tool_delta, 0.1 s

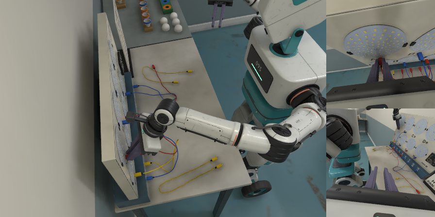R 220 779 1093, -22 49 -84, -97 0 25, 24. L -175 768 362, -55 83 -10, -18 0 98, 12. Base. Camera 1087, -6 81 59, 100 8 0

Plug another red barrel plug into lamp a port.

R500502501500500500500 L499501502500502500488 B500500500
